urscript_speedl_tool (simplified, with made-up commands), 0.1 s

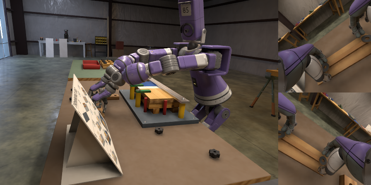R -260 421 1171, -2 100 0, -96 -2 -28, 41, tips 15 19 124, 23 75 125, 6 75 125, -10 40 66. L -210 428 1020, -1 100 -1, 96 2 28, 40, tips 15 -19 125, 24 -75 126, 7 -74 125, -10 -40 66. Base. Camera 450, 2 28 96, 100 -6 0

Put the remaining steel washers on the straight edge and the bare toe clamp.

right: speedl(in_tool([0.003, -0.002, 0.009, 0.00, 0.00, 0.00]), a=5)
right: rq_move(148)
right: set_thumb([0.000, 0.000, 0.000])
right: set_index([0.000, 0.000, 0.000])
right: set_middle([0.000, 0.000, 0.000])
right: set_ring([0.000, 0.000, 0.000])
left: speedl(in_tool([0.000, 0.000, 0.000, 0.00, 0.00, 0.00]), a=5)
left: rq_move(148)
left: set_thumb([0.000, 0.000, 0.000])
left: set_index([0.000, 0.000, 0.000])
left: set_middle([0.000, 0.000, 0.000])
left: set_ring([0.000, 0.000, 0.000])
set_base([0.000, 0.000, 0.00])
